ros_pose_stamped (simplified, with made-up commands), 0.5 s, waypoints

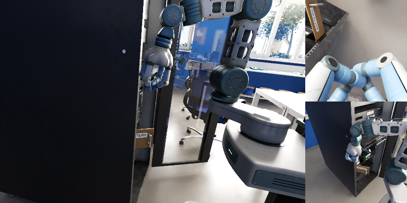R 483 -10 995, 16 6 -98, 29 95 11, 0, tips 0 8 134, 6 0 147, 0 11 154, -6 0 147. Camera 365 597 1155, 16 -93 -32, -98 -20 10
pose: {position: {x: 0.4828, y: -0.0104, z: 0.9954}, orientation: {x: 0.152, y: 0.984, z: 0.044, w: 0.076}}
gripper: {position: 0.0000}
thumb: {thumb_x: 0.0000, thumb_y: 0.0084, thumb_z: 0.1337}
index: {index_x: 0.0055, index_y: 0.0000, index_z: 0.1474}
middle: {middle_x: 0.0000, middle_y: 0.0113, middle_z: 0.1540}
ring: {ring_x: -0.0058, ring_y: 0.0000, ring_z: 0.1471}

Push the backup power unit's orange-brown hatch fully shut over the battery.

pose: {position: {x: 0.4867, y: -0.0336, z: 0.8711}, orientation: {x: 0.291, y: 0.945, z: 0.090, w: 0.118}}
thumb: {thumb_x: 0.0000, thumb_y: -0.0211, thumb_z: 0.1560}
index: {index_x: -0.0134, index_y: 0.0000, index_z: 0.0174}
middle: {middle_x: 0.0000, middle_y: -0.0124, middle_z: 0.0165}
ring: {ring_x: 0.0082, ring_y: 0.0000, ring_z: 0.0108}
